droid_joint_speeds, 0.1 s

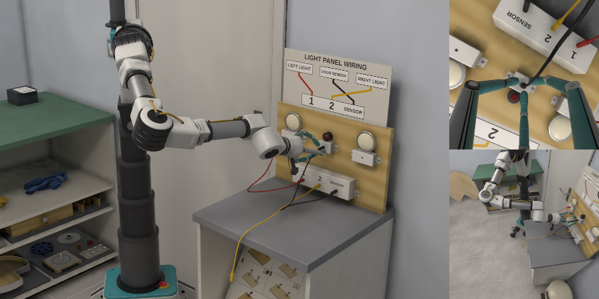R joints 12 68 -28 110 103 -16 -131, 635 -284 189, 73 61 -32, -64 77 0, 22, tips 0 -17 200, 15 8 199, -16 9 200. Torso joints 501. Base. Camera 101 -2185 927, 10 93 -35, 99 -11 0

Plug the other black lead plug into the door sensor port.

[0.02, -0.01, -0.02, 0.00, -0.03, 0.01, 0.03, 0.87, 0.000, 0.000, 0.000, 0.000, 0.000, 0.000, 0.000, 0.000, 0.000, 0.000, 0.000, 0.000, 0.00]
